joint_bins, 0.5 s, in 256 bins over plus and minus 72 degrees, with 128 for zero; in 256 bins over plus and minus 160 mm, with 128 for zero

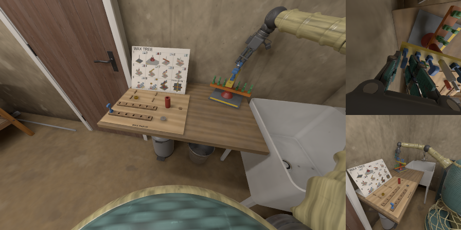R joints 128 49 54 65 -53 -81 -44, 892 -490 215, 20 27 -94, -80 60 0, 22. Torso joints 465. Base. Camera 133 -5 478, 72 -4 -69, -6 -100 0

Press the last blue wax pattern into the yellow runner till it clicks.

132 125 127 125 130 124 131 50 128 128 128 128
